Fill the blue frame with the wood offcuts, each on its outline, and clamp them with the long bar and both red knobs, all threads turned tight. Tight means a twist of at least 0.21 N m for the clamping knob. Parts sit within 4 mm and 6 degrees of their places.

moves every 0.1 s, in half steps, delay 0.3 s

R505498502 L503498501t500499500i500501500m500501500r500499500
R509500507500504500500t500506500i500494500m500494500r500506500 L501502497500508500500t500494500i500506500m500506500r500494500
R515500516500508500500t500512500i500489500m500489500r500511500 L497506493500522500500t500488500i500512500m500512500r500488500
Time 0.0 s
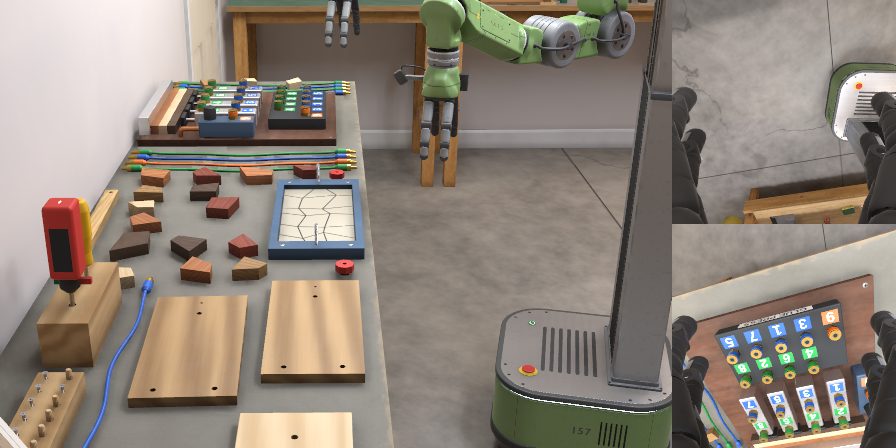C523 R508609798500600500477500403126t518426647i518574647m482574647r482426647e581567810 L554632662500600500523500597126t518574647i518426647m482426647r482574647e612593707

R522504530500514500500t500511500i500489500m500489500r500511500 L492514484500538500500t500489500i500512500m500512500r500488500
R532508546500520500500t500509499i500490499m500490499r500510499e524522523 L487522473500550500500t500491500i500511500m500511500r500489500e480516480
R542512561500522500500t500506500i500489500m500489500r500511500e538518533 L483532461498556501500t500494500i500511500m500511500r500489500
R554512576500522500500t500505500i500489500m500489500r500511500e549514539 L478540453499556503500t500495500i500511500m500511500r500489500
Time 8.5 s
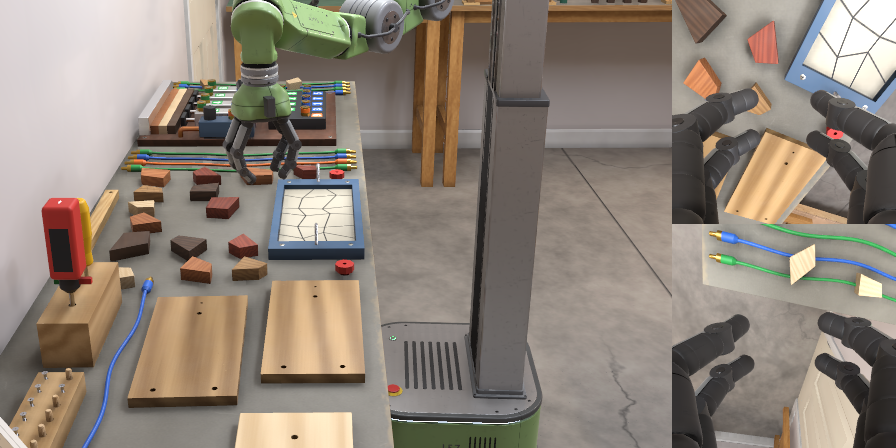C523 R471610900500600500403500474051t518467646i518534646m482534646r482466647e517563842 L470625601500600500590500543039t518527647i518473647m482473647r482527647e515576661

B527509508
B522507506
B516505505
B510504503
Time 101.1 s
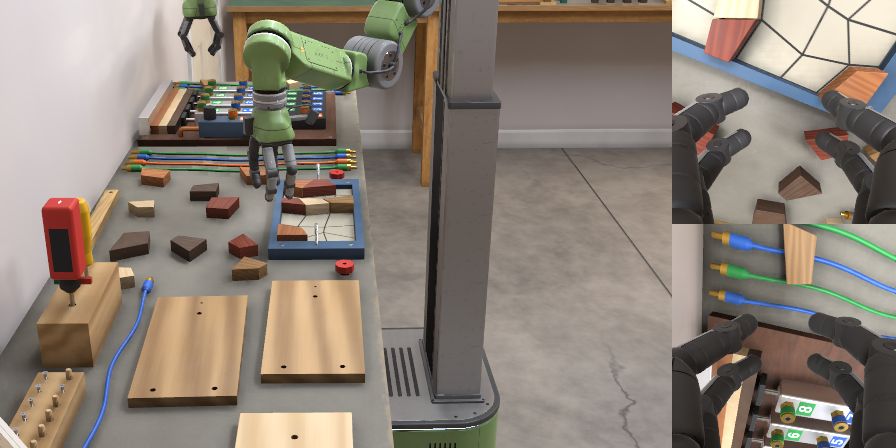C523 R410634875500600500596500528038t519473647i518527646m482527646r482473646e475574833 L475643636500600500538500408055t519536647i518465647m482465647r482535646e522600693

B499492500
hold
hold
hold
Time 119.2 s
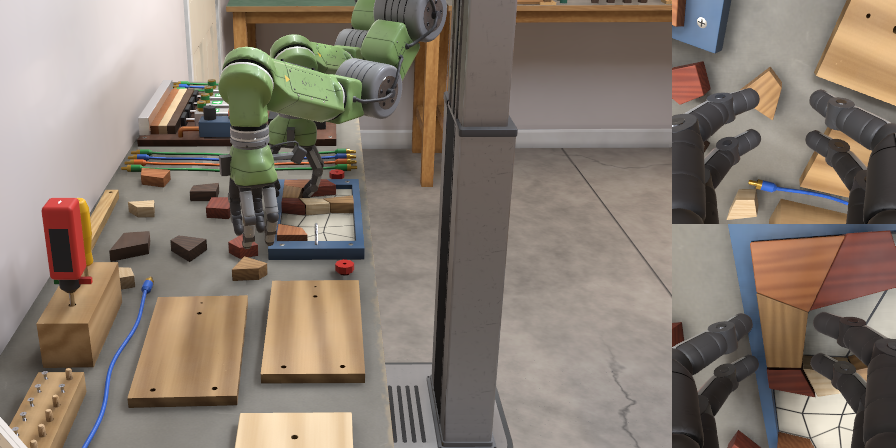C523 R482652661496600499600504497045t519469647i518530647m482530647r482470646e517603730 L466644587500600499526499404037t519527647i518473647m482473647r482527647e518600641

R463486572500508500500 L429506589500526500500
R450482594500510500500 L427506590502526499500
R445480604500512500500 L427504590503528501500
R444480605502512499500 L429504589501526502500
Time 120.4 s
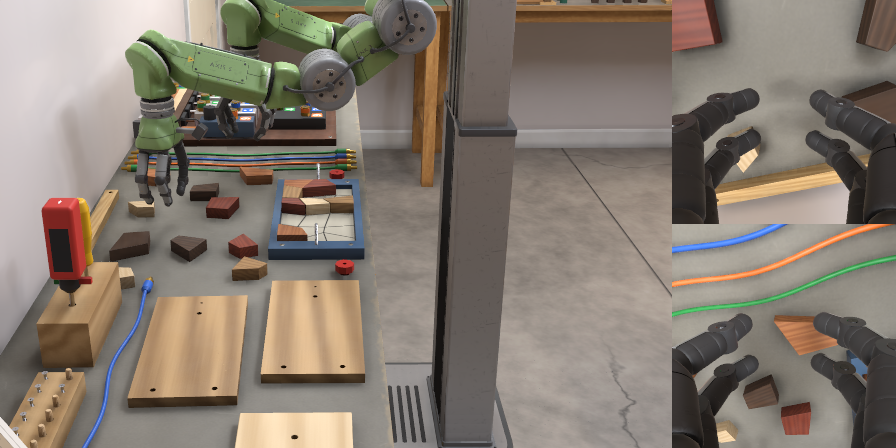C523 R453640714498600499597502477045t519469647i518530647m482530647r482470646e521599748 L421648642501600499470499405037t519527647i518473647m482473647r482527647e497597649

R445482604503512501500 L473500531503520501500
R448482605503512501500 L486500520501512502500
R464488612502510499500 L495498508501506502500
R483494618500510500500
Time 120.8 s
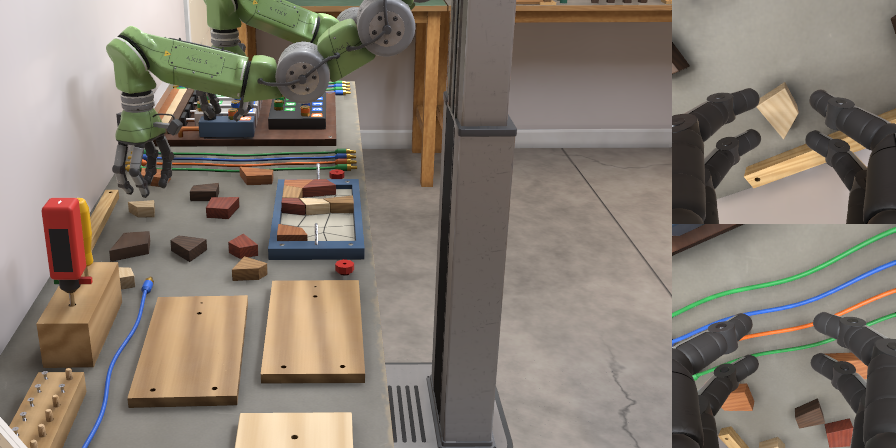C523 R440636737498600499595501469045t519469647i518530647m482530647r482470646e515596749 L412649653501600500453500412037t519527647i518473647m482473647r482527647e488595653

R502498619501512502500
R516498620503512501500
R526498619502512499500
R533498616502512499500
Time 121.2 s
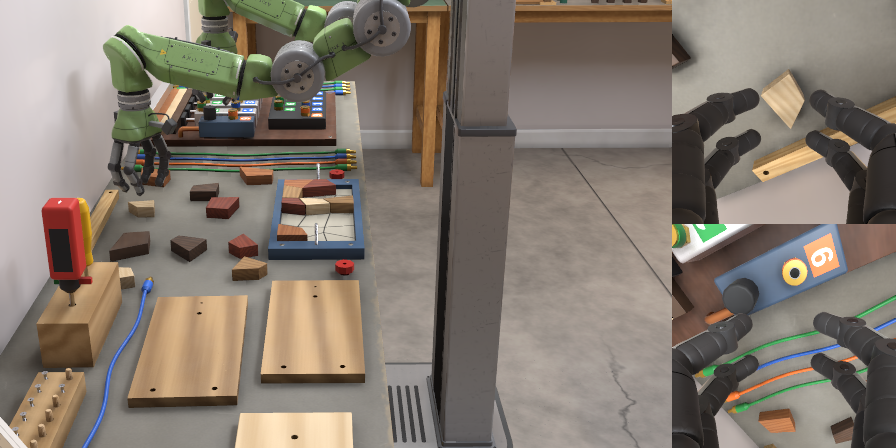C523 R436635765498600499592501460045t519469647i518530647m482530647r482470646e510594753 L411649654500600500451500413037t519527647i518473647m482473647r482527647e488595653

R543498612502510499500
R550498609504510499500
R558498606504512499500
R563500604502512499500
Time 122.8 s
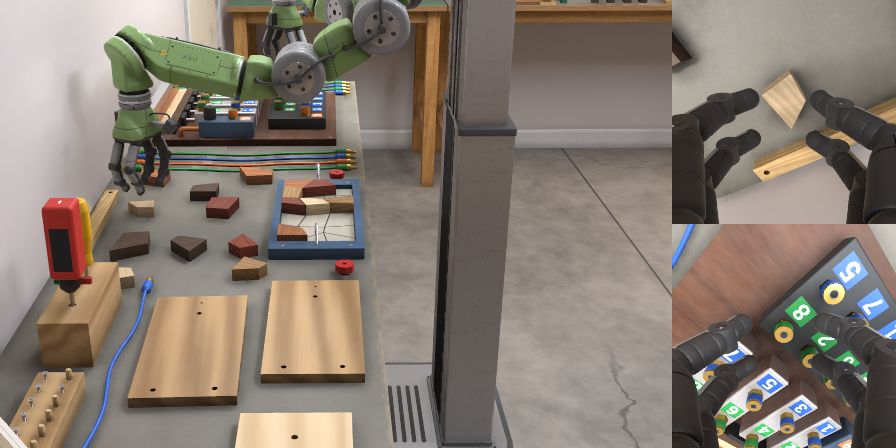C523 R470634834500600499576499435045t519469647i518530647m482530647r482470646e513589773 L411649654500600500451500413037t519527647i518473647m482473647r482527647e488595653

hold
R501500497
L503500497
hold
hold
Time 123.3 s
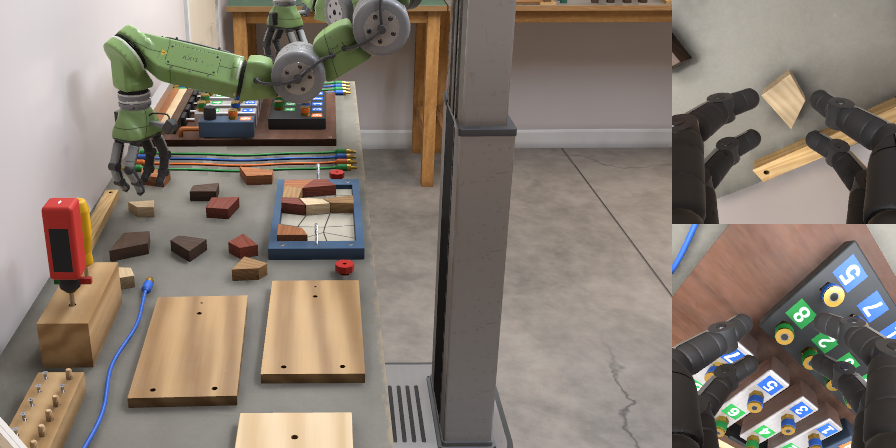C523 R470634835500600500576500435045t519469647i518530647m482530647r482470646e513589773 L411649654500600500451500413037t519527647i518473647m482473647r482527647e488595653

hold
L500514496
L502528495500502500500
L502536495
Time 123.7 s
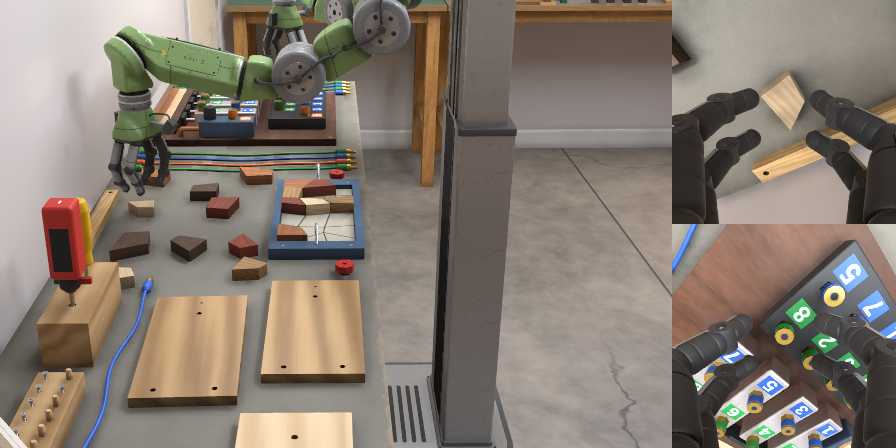C523 R470634834500600500576500435045t519469647i518530647m482530647r482470646e513589773 L411649654500600500451500413037t519527647i518473647m482473647r482527647e488596653

L502536495
L503530497
L502520499
L502510499
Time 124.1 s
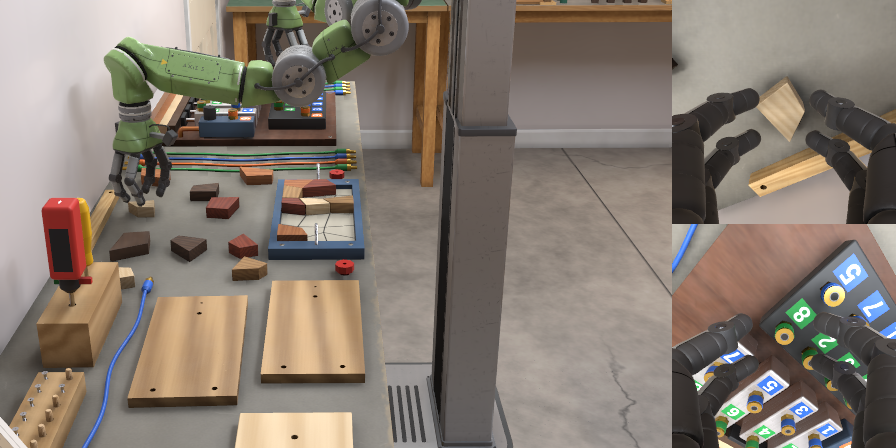C523 R470634834500600500576500435045t519469647i518530647m482530647r482470646e513589773 L411657653501600500450500413037t519527647i518473647m482473647r482527647e488597652

hold
hold
hold
Lt500494500i500506500m500506500r500494500
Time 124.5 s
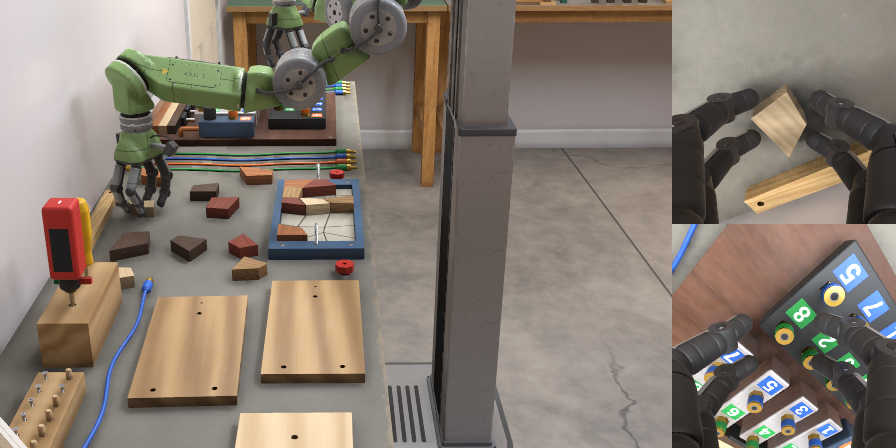C523 R470634834500600500576500435045t519469647i518530647m482530647r482470646e513589773 L411660653500600500450500413037t519527647i518473647m482473647r482527647e488598652

Lt500489500i500511500m500511500r500488500
Lt500488500i500512500m500512500r500487500
Lt500497499i500502499m500502499r500497499
Lt500497499i500506498m500505498r500494498
Lt500497498i500507497m500507497r500492496
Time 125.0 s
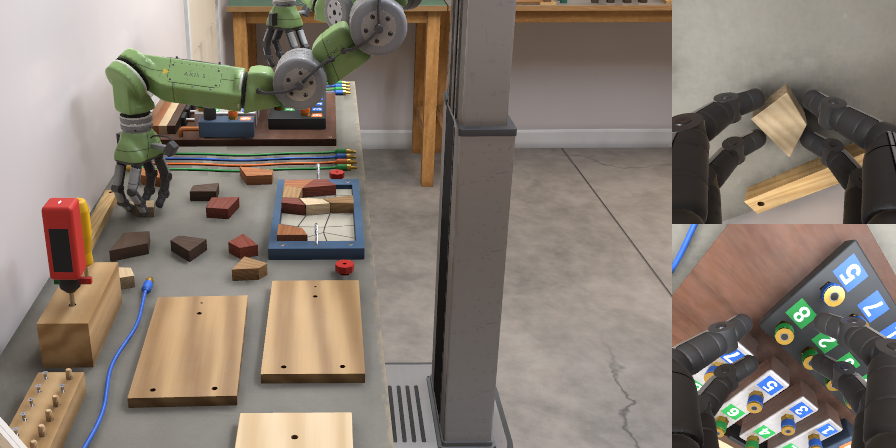C523 R470634834500600500576500435045t519469647i518530647m482530647r482470646e513589773 L411660653500600500450500413019t519517647i518481647m482481647r482518647e488598652

L501494497
L502486499r500492497
L502476499
L502466499
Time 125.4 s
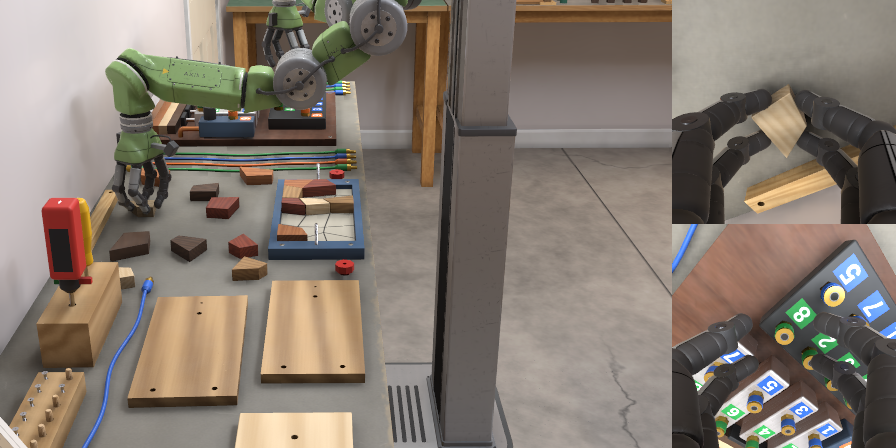C523 R470634834500600500576500435045t519469647i518530647m482530647r482470646e513589773 L411659653500600500450500413016t519515645i518483646m482483646r482518646e488598652

L506460500
L515458501500502500500
L539460507
L577468516500504500500e566518505
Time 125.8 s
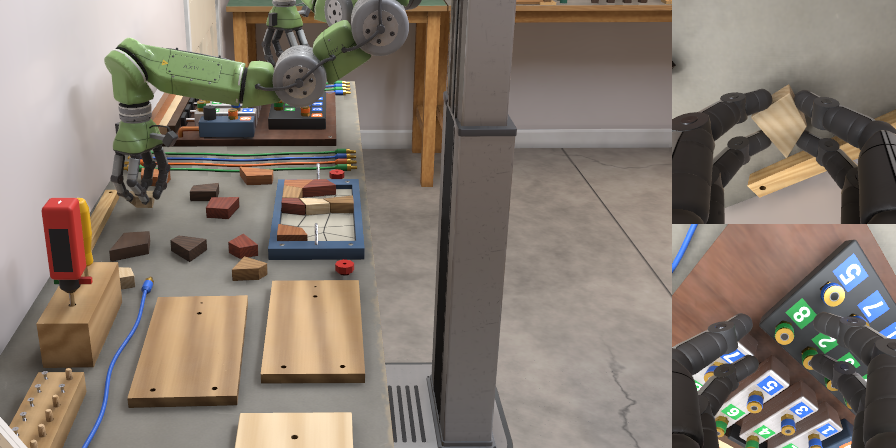C523 R470634834500600500576500435045t519469647i518530647m482530647r482470646e513589773 L412652653500600500450500414016t519515645i518483646m482483646r482518646e489597653

Re500492500 L605478522500504500500
L616486524500504500500e598518505
L616490524501504497500
L614494525501506497500
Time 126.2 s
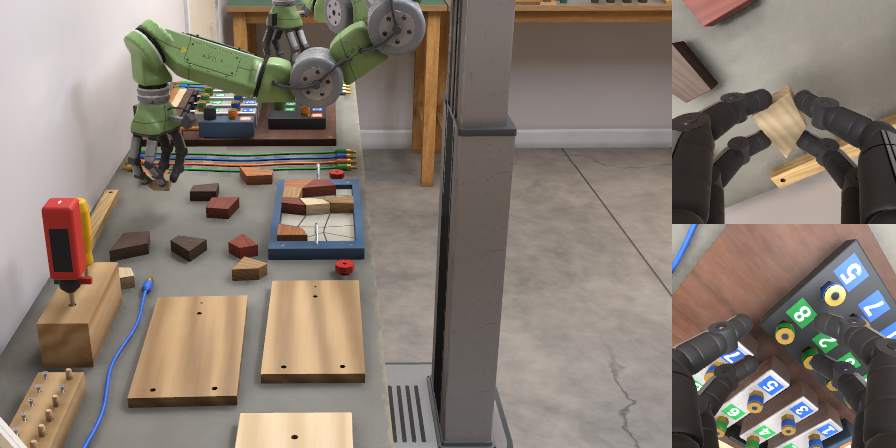C523 R470634834501600500576499435045t519469647i518530647m482530647r482470646e513589773 L426646656499600499448499415016t519515645i518483646m482483646r482518646e502599653

L612492526
L614494525501504497500
L616494524500504496500
L616492524501506497500
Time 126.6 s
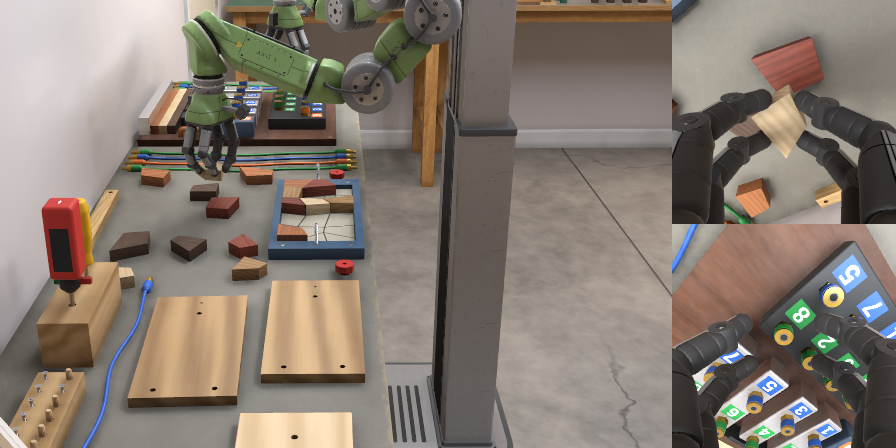C523 R470634834500600500576500435045t519469647i518530647m482530647r482470646e513588773 L450643662498600500445499416016t519515645i518483646m482483646r482518646e525601653

L616492524
L616494524501504497500
L614496523501504497500e577484437
Re500498500 L612498524501504497500
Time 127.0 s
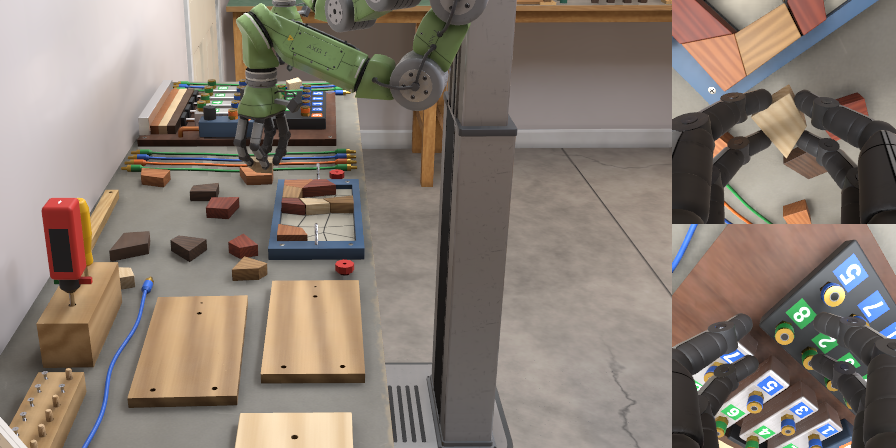C523 R470634835500600500576500435045t519469647i518530647m482530647r482470646e513588773 L478641668498600500442499418016t519515645i518483646m482483646r482518646e547597647

L602504521501506497500
L588512518501506497500
L566524511
L539534507501502497500
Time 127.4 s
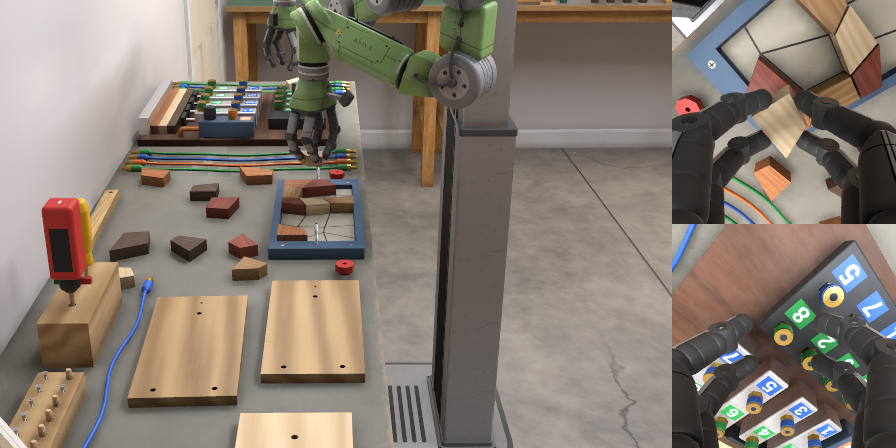C523 R470634835500600500576500436045t519469647i518530647m482530647r482470646e513588773 L498640672499600500440499420016t519515645i518483646m482483646r482518646e561591630

L519536506m500507498
L508526503i500507498
L504514500t500499500
Lm500506498
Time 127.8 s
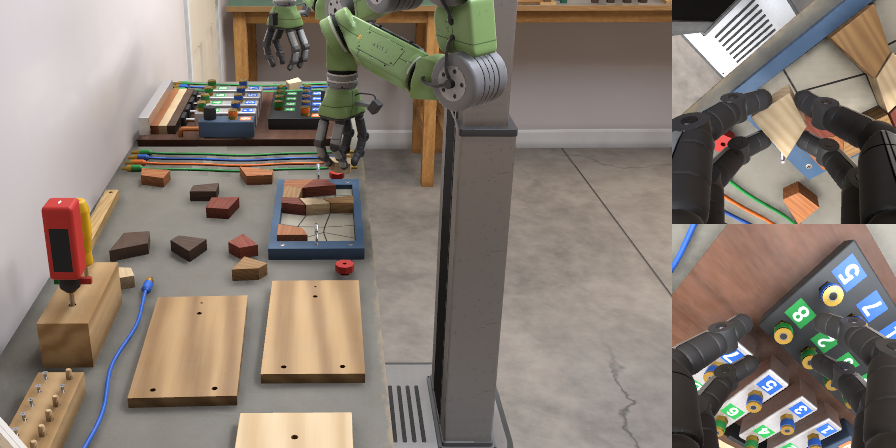C523 R470634834500600500576500435045t519469647i518530647m482530647r482470646e513588773 L507648674500600500438500422016t519515645i518483646m482483646r482518646e559590618

L501502497t500498499i500506498
Le497542503
Le496542501
hold
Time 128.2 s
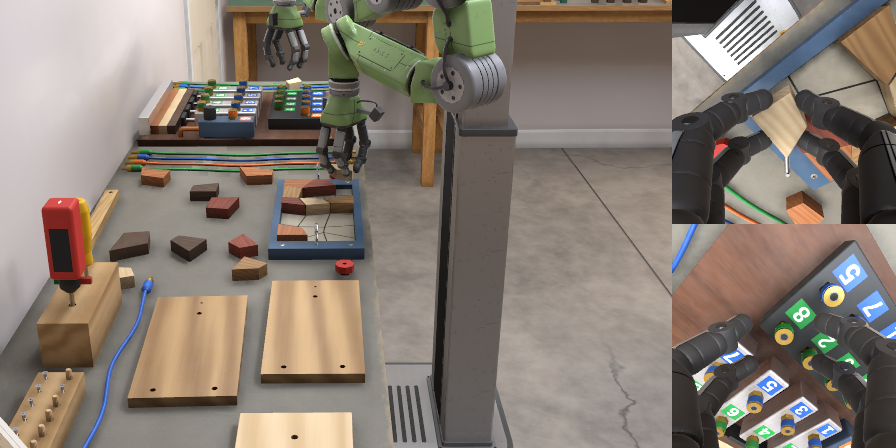C523 R470634834500600500576500435045t519469647i518530647m482530647r482470646e513588773 L508649674500600500438500421016t519515646i518484646m482483646r482518646e560591618

hold
L501506502500492500500
L501512502500486500500
L501516502500488500500r500493498
L502516499498496501500
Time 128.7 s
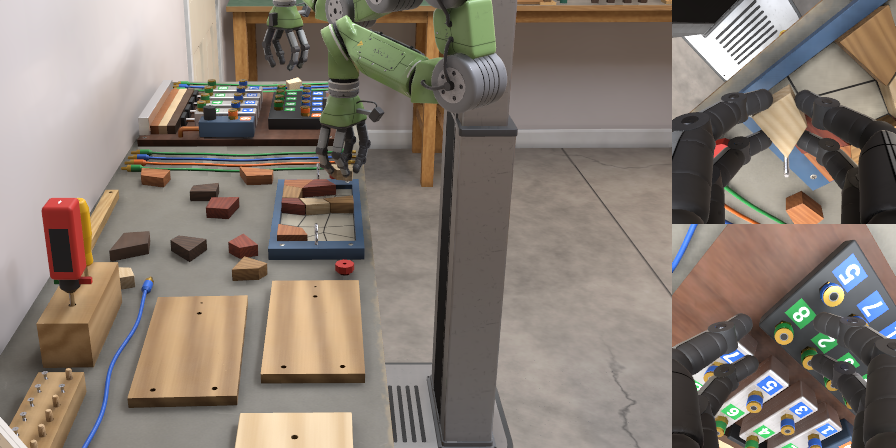C523 R470634834500600500576500435045t519469647i518530647m482530647r482470646e513588773 L508649674500600500440500420016t519515645i518484646m482483646r482518646e560591618

L502514499494500507500
L503512501490500512500r500492498
L503510501487500511500
L503510501489500511500
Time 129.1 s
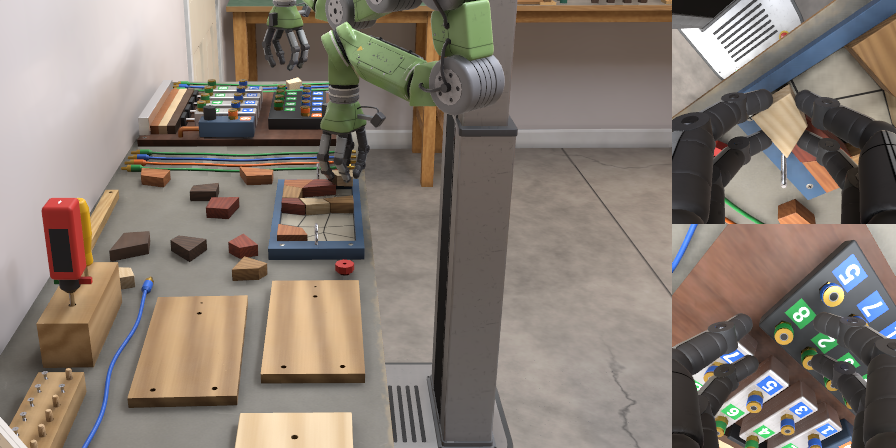C523 R470634834500600500576500435045t519469647i518530647m482530647r482470646e513588773 L508653675498600498444497417016t519515645i518484646m482483646r482518646e557591616

L503508503492500507500r500492497
L503508503496500506500
L503506501
Le496540501
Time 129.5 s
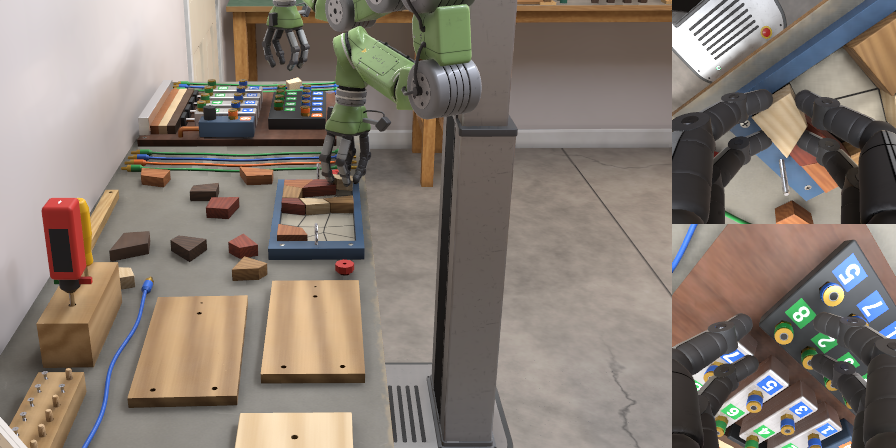C523 R470634834500600500576500435045t519469647i518530647m482530647r482470646e513588773 L508654675490599490445486418016t519515645i518484646m482483646r482518646e547592612

Le499540503
Le499540503
Lr500492499
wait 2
L502496499r500492498
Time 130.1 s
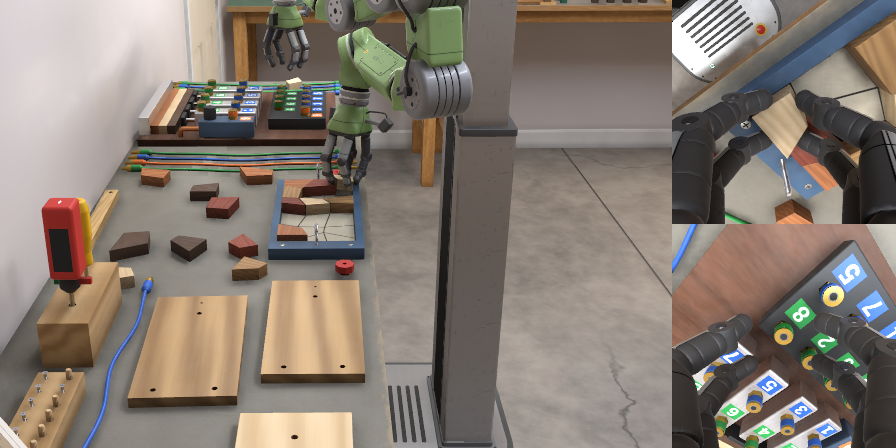C523 R470634834500600500576500435045t519469647i518530647m482530647r482470646e513588773 L508655675488599489445484418016t519515645i518484646m482483646r482519646e545592611

L502488499
L502482499499500498500
L502480499
L502480499
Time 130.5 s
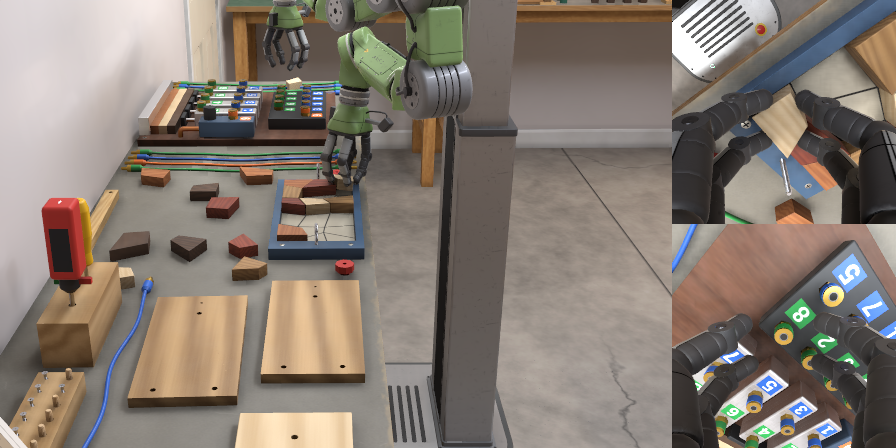C523 R470634834500600500576500435045t519469647i518530647m482530647r482470646e513588773 L508654675488599489445484418016t519515645i518484646m482483646r482519647e545592611

L500482500
L500490500
L502496499
Le501520502
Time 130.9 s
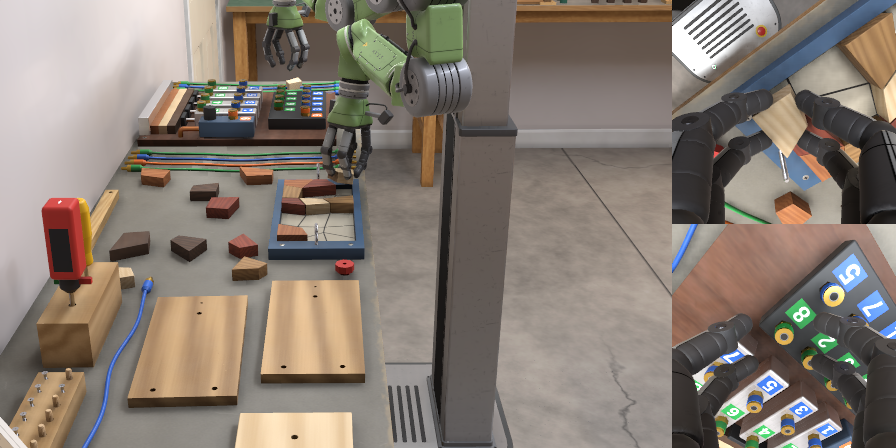C523 R470634834500600500576500435045t519469647i518530647m482530647r482470646e513588773 L508650675489599489445484418016t519515645i518484646m482483646r482519647e545591612

hold
Le502516499
hold
hold
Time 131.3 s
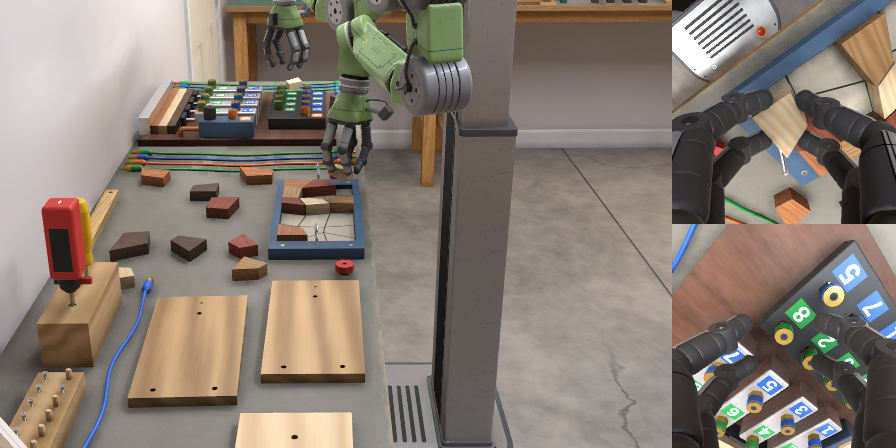C523 R470634834500600500576500435045t519469647i518530647m482530647r482470646e513588773 L508649675489599489445485418016t519515645i518484646m482483646r482519647e545592612

hold
hold
L500500500
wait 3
L499504498507500495500
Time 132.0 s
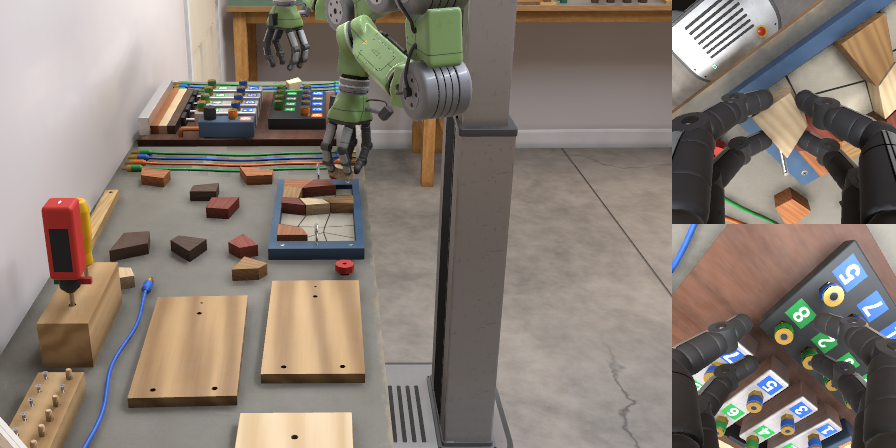C523 R470634834500600500576500435045t519469647i518530647m482530647r482470646e513588773 L508649675489599488445484418016t519515645i518484646m482483646r482519647e545593612

L499506496513500489500
R502498499 L498506494516500485500
L499506496514502486500
L499510498508502493500
L499514498
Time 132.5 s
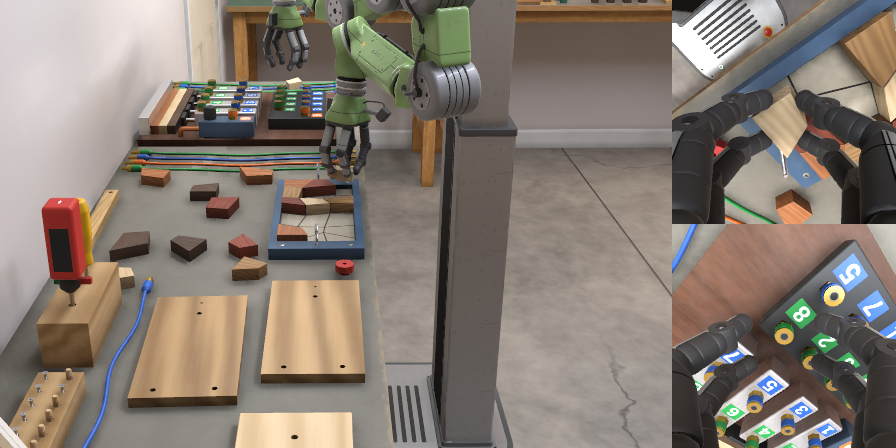C523 R470634834500600500576500435045t519469647i518530647m482530647r482470646e513588773 L508650675495600494444493417016t519515645i518484646m482483646r482519647e554593615

L499514498494500507500
L500512500489498511500t500498500
L503510501487500511500
L503510501489500511500
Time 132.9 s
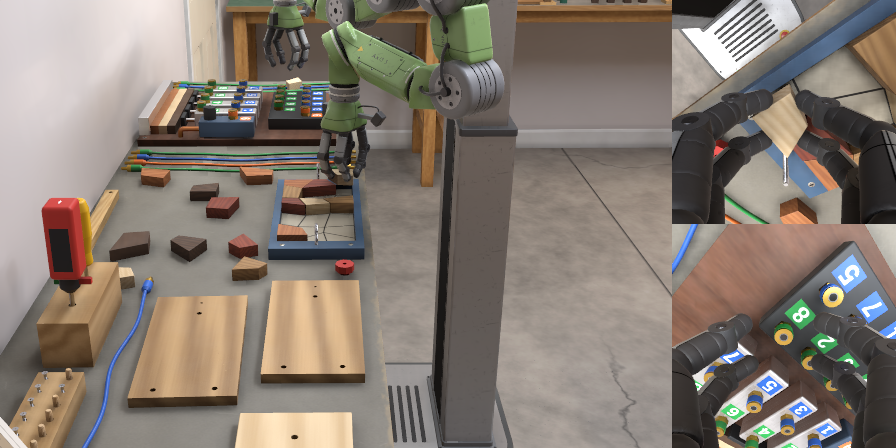C523 R470634835500600500576500435045t519469647i518530647m482530647r482470646e513588773 L508653675498600498443497418016t519515645i518484646m482483646r482519647e557593616

L503508503493500509500
L505508502496500506500
Le485538501
L503506501
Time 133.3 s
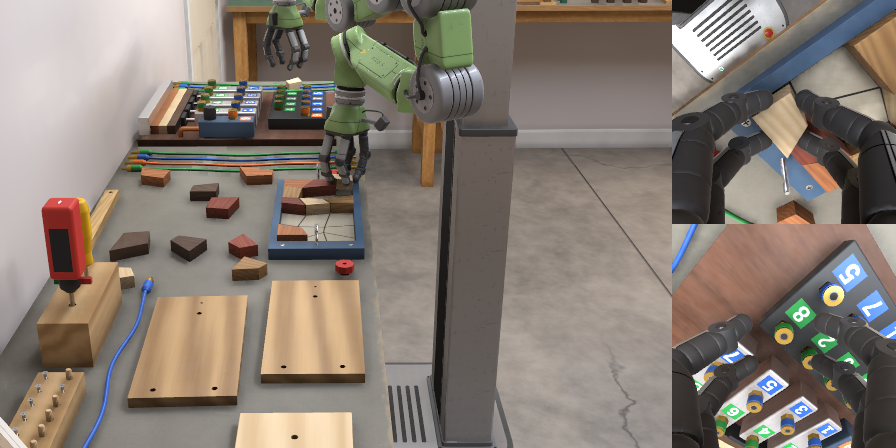C523 R470634834500600500576500435045t519469647i518530647m482530647r482470646e513588773 L508655675490599490444486418016t519515646i518484646m482483646r482519646e547594612

L503506501499500498500
Le502536506
hold
L502504499
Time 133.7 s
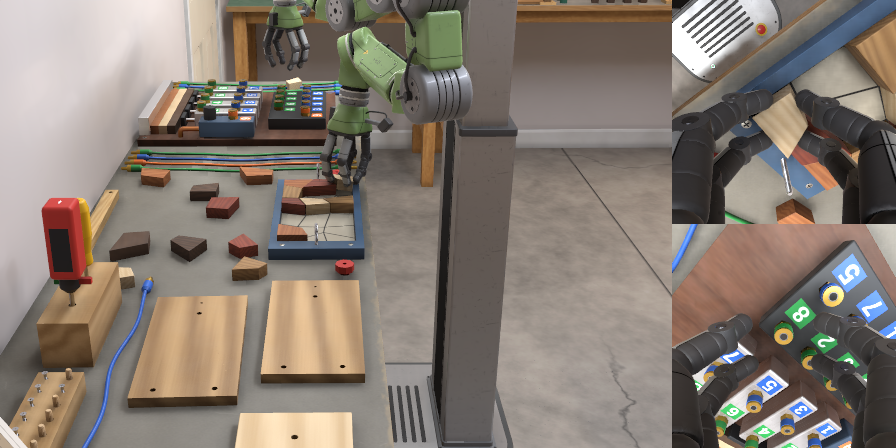C523 R470634834500600500576500435045t519469647i518530647m482530647r482470646e513588773 L508655675488599489445484418015t519515646i518484646m482484645r482519646e545594612

L502498499t500498499
L502490499
L502482499
L502480499
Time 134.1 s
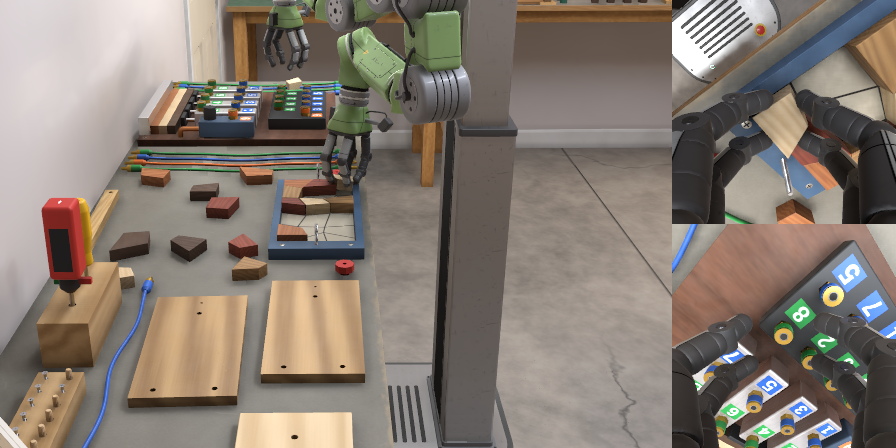C523 R470634834500600500576500435045t519469647i518530647m482530647r482470646e513588773 L508655675488599488445484418016t519515646i518484646m482484645r482519646e545594612

L500480500
L500482500
L502488499
hold
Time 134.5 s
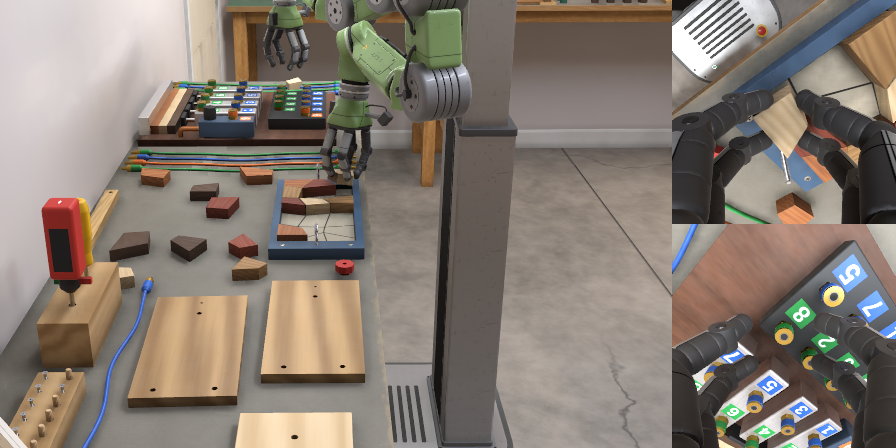C523 R470634834500600500576500435045t519469647i518530647m482530647r482470646e513588773 L508651676489599489444484418016t519516646i518484646m482484645r482519646e545593612

hold
hold
L499504498506500493500
L498506494512500487500
L498506494516500485500
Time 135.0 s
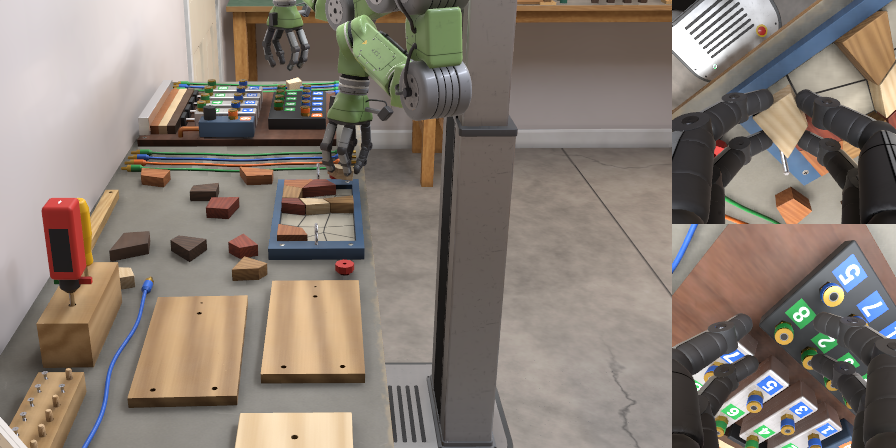C523 R470634834500600500576500435045t519469647i518530647m482530647r482470646e513588773 L508649676489599489444484418016t519516646i518484646m482484645r482519646e545593612

L499506496515500488500
L499510496510500492500
L499514498t500497499
L500514500494500507500
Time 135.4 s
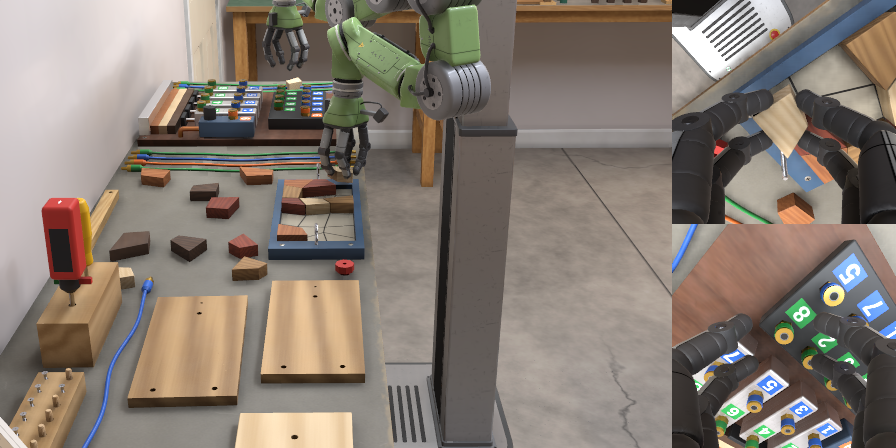C523 R470634834500600500576500435045t519469647i518530647m482530647r482470646e513588773 L508650675498600498444497417016t519516646i518484646m482484645r482519646e558593617

L501512502488500513500
L503510501487500511500
L503510501489500511500
L503508501492500507500
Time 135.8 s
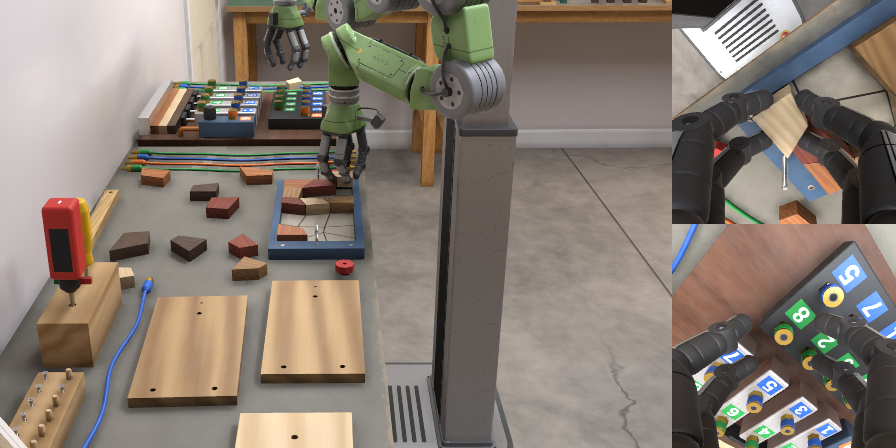C523 R470634835500600500576500435045t519469647i518530647m482530647r482470646e513588773 L508654675496600496444494418015t519515646i518484646m482484645r482519646e554593615

L505506502496500506500
L505506502
Le495532504
L502506499499500498500
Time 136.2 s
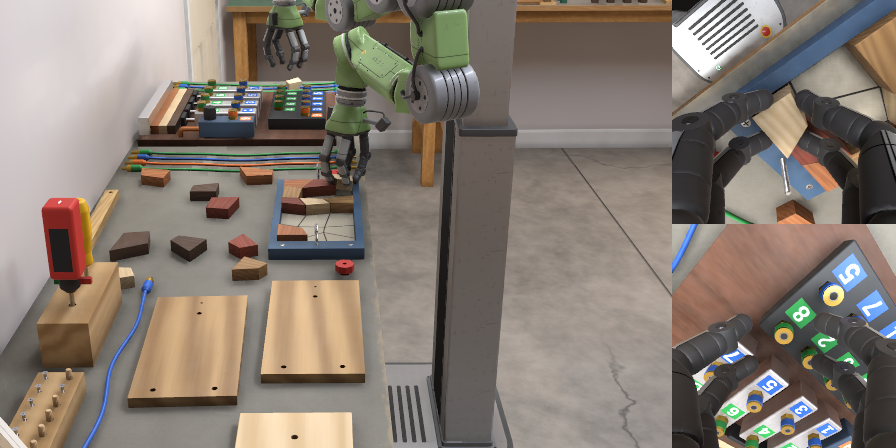C523 R470634834500600500576500435045t519469647i518530647m482530647r482470646e513588773 L508655675489599490444485418015t519515646i518484646m482484646r482519646e546594612

Lr500492499e504532505
hold
Lt500498499i500504499m500503499r500494499
Lt500499500i500501500m500501500r500498500
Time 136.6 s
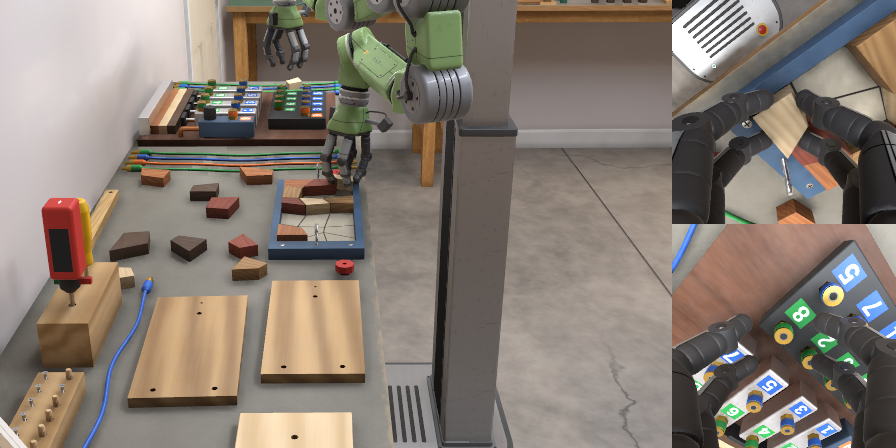C523 R470634834500600500576500435045t519469647i518530647m482530647r482470646e513588773 L508655675489599489444484418015t519515646i518484646m482484645r482519646e545594612

Lt500501500i500499500m500499500r500501500
L502504499t500501500i500499500m500499500
Lt500502500i500498500m500498500r500502500
Lt500503500i500497500m500497500r500502500
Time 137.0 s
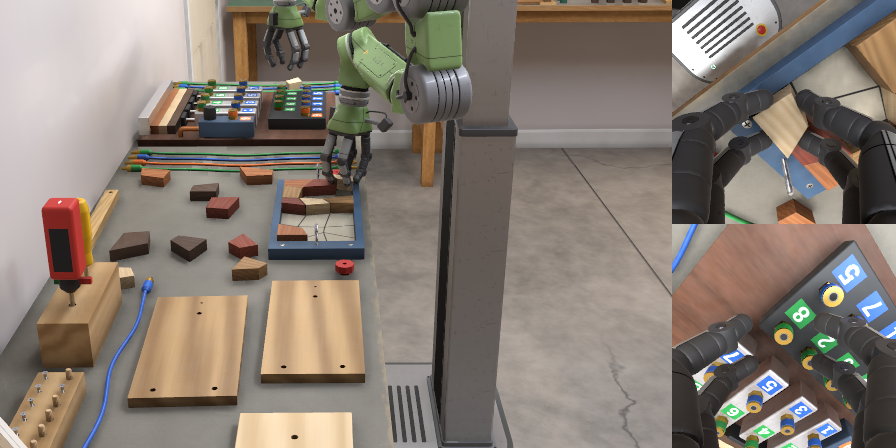C523 R470634834500600500576500435045t519469647i518530647m482530647r482470646e513588773 L508655676489599489444484418017t519516646i518483646m482483646r482520646e545594612

Lt500507500i500493500m500494500r500506500
Lt500507500i500493500m500494500r500508501
Lr500509501
Lm500497501r500509502
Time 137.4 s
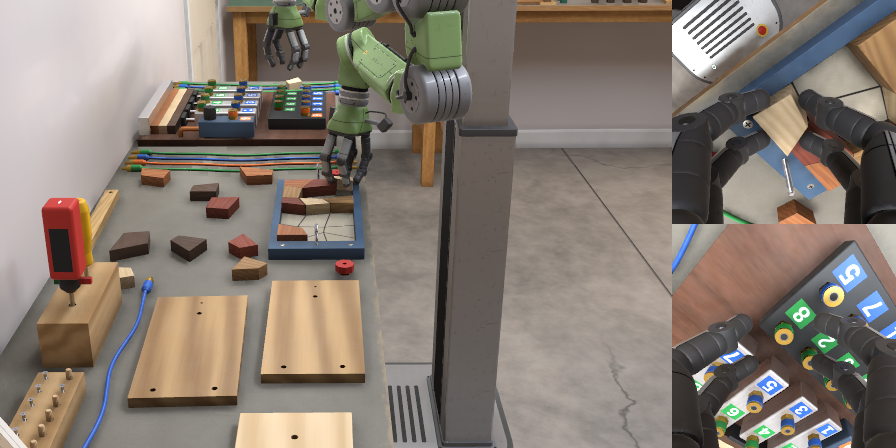C523 R470634834500600500576500435045t519469647i518530647m482530647r482470646e513588773 L508655676489599489444485418024t519520646i518480646m482480646r482521645e545594612

hold
L501494497t500501501r500506502
L501486497
L500472500r500499500
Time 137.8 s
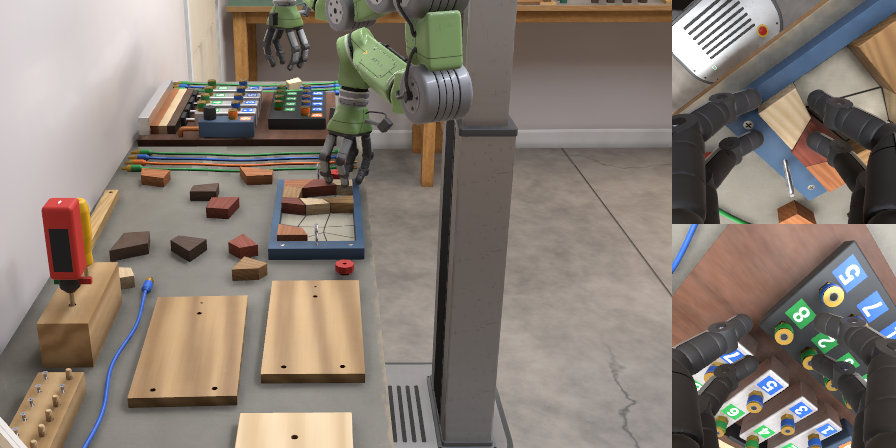C523 R470634834500600500576500435045t519469647i518530647m482530647r482470646e513588773 L508655676489599489444485418034t519525646i518475646m482474647r482529646e545594612

L498460501r500494500
L493460503502492499500r500494500
L482466509504484499500r500495500
L454476524504478499500
